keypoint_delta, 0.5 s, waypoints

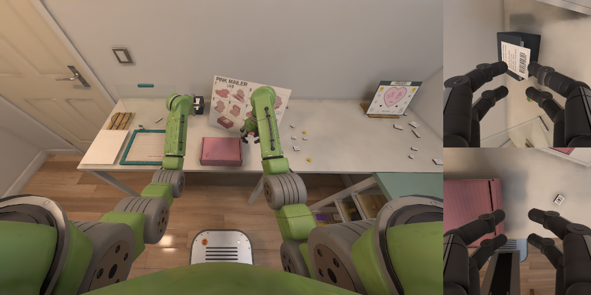R 146 577 447, 0 100 8, 100 0 -2, 27, tips 19 -22 147, 18 22 147, -18 22 147, -18 -22 147. L -170 559 668, 1 64 77, -1 77 -64, 24, tips 19 20 147, 18 -20 146, -18 -19 147, -18 20 146. Base. Head 0 56. Camera 723, 0 83 56, 100 0 0

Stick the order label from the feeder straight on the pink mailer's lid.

R500498495496499502505499502t500500500i500501500m500500500r500500500 L489565502500466533500448522t500500501i500499501m500500500r500500501 B500500500
